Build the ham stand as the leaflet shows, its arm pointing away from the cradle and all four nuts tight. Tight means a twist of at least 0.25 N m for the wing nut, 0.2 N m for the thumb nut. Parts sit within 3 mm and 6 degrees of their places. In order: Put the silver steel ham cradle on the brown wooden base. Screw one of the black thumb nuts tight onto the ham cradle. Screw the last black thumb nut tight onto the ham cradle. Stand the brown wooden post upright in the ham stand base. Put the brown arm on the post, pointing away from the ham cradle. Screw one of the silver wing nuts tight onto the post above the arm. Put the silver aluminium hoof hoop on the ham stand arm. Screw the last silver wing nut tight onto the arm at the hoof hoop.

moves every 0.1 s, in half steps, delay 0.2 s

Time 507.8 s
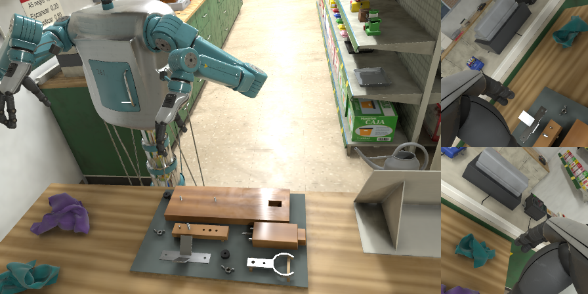C535 R355597447500600500455500411096t515488623i521606624m504606625e314584505 L450629444500600500545500589096t515512623i521394624m504394625e510617504

hold
B499502502
B497509506
B494517512
B490526518
B487534524
B484541529
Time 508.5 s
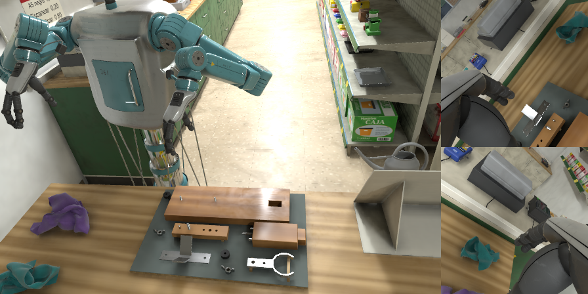C535 R363597445500600500458500409096t515488623i521606624m504606625e319584503 L458628444500600500543500590096t515512623i521394624m504394625e515617505

B481546534
B479551538
B477556541
B476560543
B475562544
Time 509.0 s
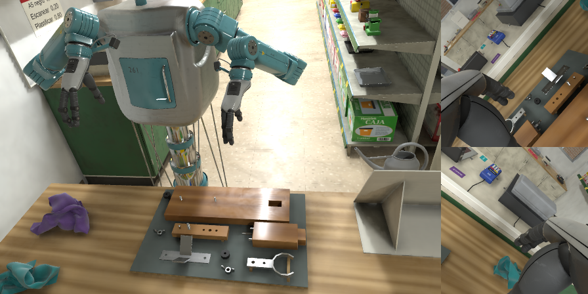C535 R405597440500600500470500405096t515488623i521606624m504606625e351584493 L499628451500600500531500595096t515512623i521394624m504394625e545618518

B474562545
B474562546
B475561545
B476558543
B477555540
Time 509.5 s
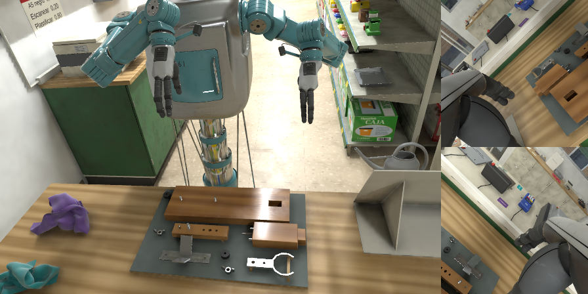C535 R463597442500600500487500401096t515488623i521606624m504606625e400584484 L553628469500600500514500599096t515512623i521394624m504394625e586618543

B480551537
B482545533
B485538528
B488532523
B491524517
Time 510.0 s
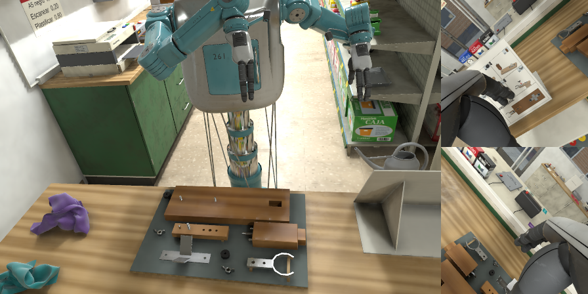C535 R510597451500600500501500400096t515488623i521606624m504606625e443584484 L595629491500600500500500600096t515512623i521394624m504394625e618618570

B494516511
B497507506
hold
hold
hold
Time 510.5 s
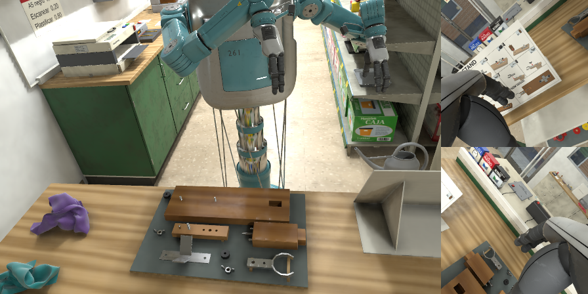C535 R525597456500600500506500400096t515488623i521606624m504606625e460584485 L609629500500600500495500600096t515512623i521394624m504394625e630618582

hold
hold
hold
hold
R500502500 L500502500
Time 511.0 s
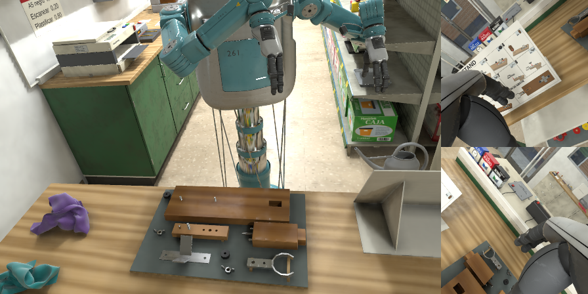C535 R524597456500600500506500400096t515488623i521606624m504606625e459584485 L608629500500600500495500600096t515512623i521394624m504394625e630617582

R500508500e498508499 L501508498e497514498
R500520500e500518497 L501520498e492532491
R500532497e499530494 L501532498502500501500e493546490
R500542497e496536492 L500546497e496548492
R501552498e494542491 L501558496503500500500e498550496
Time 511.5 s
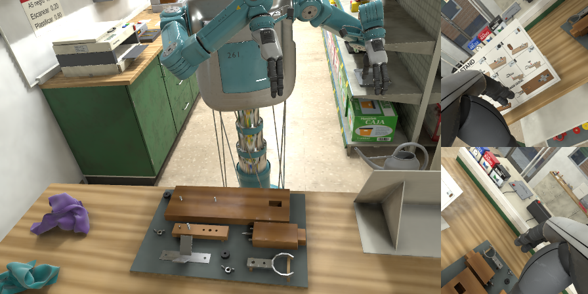C535 R524600456500600500506500400096t515488623i521606624m504606625e459586485 L608632500500600500495500600096t515512623i521394624m504394625e629621581

R500556500e494544491 L501564496503500500500e497548498
R500552500e496542489 L499560494504500501500e498546496
R500546500e496538489 L499554494e499542494
R500544500e497536490 L501550496503500500500e499542494
R500542500e497536490 L501548496503500500500e502540494
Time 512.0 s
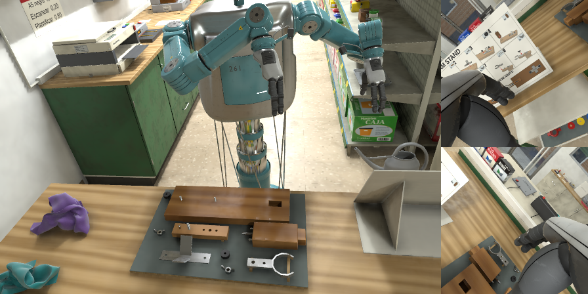C535 R524613455500600500506500400096t515488623i521606624m504606625e458597482 L608647498499600503495497600096t515512623i521394624m504394625e628634580

R500540500e498534489 L501548496503500500500e502540494
R500542500e497536488 L501552496504500501500e500542493
R500544500503500500500e497536488 L501552496504500501500e500542493
R498542499e497534488 L501552496503500500500e500540493
R500544500e497534488 L499554494503500500500e500542493
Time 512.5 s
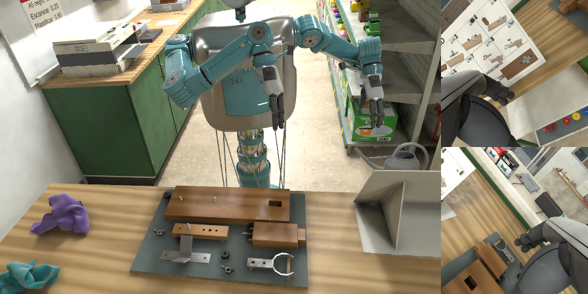C535 R524625455500600500506500400096t515488623i521606624m504606625e457607480 L608660497499600507495493600096t515512623i521394624m504394625e628645579

R500544500e497534488 L499554494504500501500e502542491
R500542500e498534486 L501552496504500501500e502540491
R500542500e498532486 L501554496506500499500e502542491
R500542500e498532486 L499554494e502542491
R500534500e499530484 L499546494504500501500e503540490
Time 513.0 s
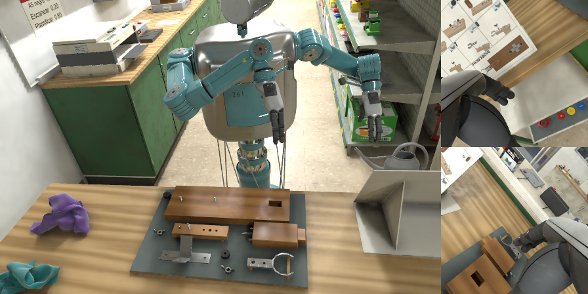C535 R524636455500600501506501400096t515488623i521606624m504606625e456616476 L608675496499599510495490599096t515512623i521394624m504394625e628656577

R499524502497500500500e502524487 L501534496e504534488
R500512503e500510493 L501518498e502520494
R500504503
hold
R500502500
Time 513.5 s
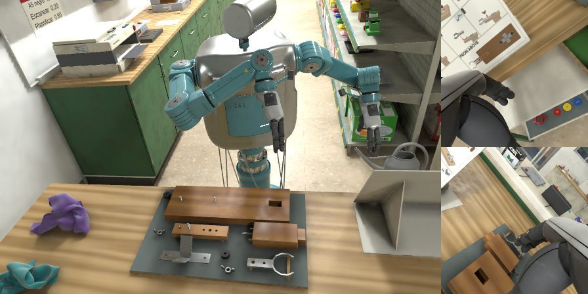C535 R524643455500600500506500400096t515488623i521606624m504606625e456623473 L608683495499599513495487599096t515512623i521394624m504394625e629665574

hold
hold
R482510487500502500500e478496499
R463520472500504500500e450490497
R442528457500504500500e426480499
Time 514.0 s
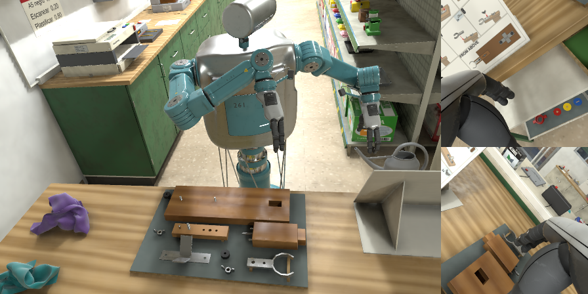C535 R524643455500600500506500400096t515488623i521606624m504606625e456622473 L608684495499599513495487599096t515512623i521394624m504394625e629665575

R429534444501506498500e414474505
R416542435501508498500e410496510
R407546430500508500500e416520512
R406550429500508500500e421532516
R405548426500508500500e431530518
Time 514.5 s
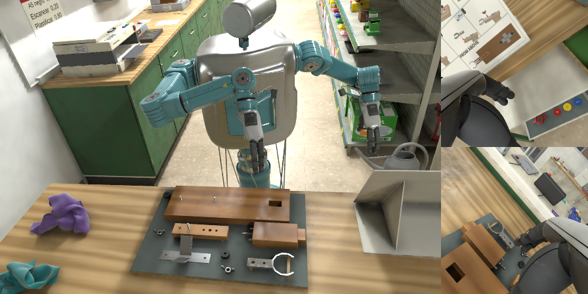C535 R506652442500600500500500400096t515488623i521606624m504606625e437619473 L608684496499599513495487599096t515512623i521394624m504394625e628665575

R404546428500508500500
R406548429500508500500
R407548428500510500500
R407548428500510500500
R406548429500508500500
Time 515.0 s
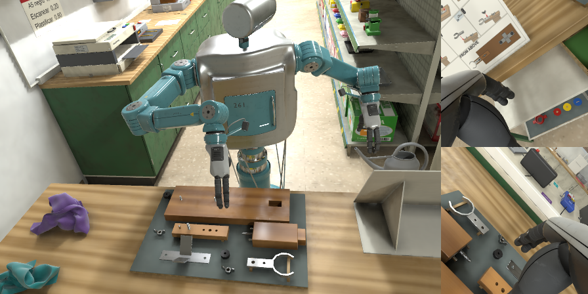C535 R481665423500600501493501400096t515488623i521606624m504606625e419627478 L608684495499599513495487599096t515512623i521394624m504394625e628665575

R407546430498508499500
R414542435497508500500
R424538441497508500500
R442530454
R458522466500504500500
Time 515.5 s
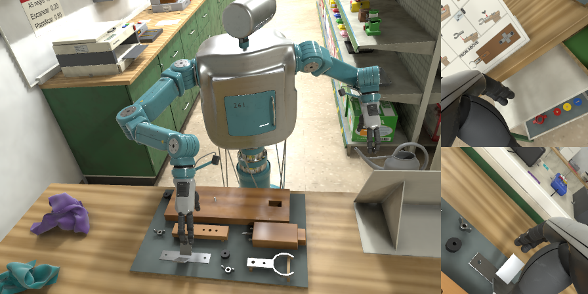C535 R457677404500600501485501401096t515488623i521606624m504606625e411633483 L608684495499599513495487599096t515512623i521394624m504394625e628665575

R479510482
hold
R500500500
hold
hold
R503514500
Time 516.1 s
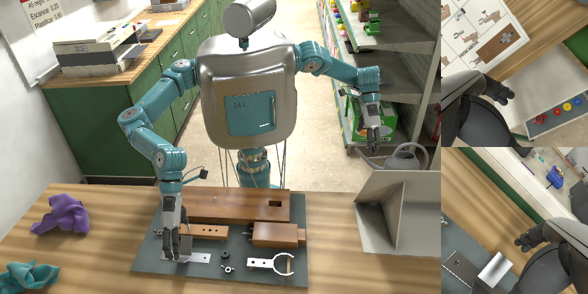C535 R450680398501600501483501402096t515488623i521606624m504606625e412635483 L608684495499599513495487599096t515512623i521394624m504394625e628665575

R503528500
R501538498497498500500
R501538498
R500534500
R500526500
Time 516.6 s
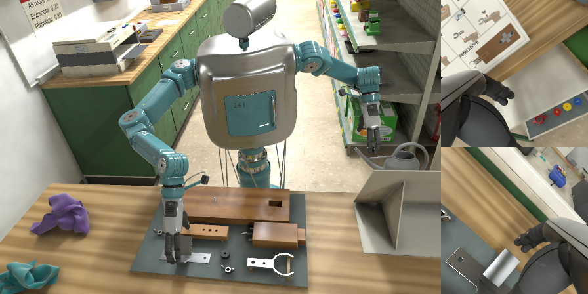C535 R450686398500600500483500401096t515488623i521606624m504606625e412637483 L608684495499599513495487599096t515512623i521394624m504394625e629665575

hold
R500504500
hold
Rt500505501i500495501m500494500
Rt500511501i500489501m500489500
Rt500508501i500493501m500488500
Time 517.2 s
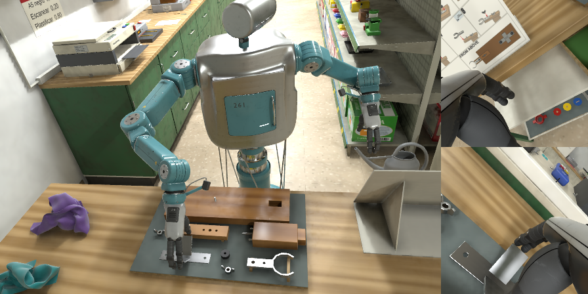C535 R450691398500600499484499401096t515488623i521605624m504606625e412640483 L608684495499599513495487599096t515512623i521394624m504394625e628665575

Rt500506500i500501500m500495500
Rt500504501i500498501m500501500
Rt500508502i500495501m500500501
Rt500512502i500491501m500497500
Rm500496500
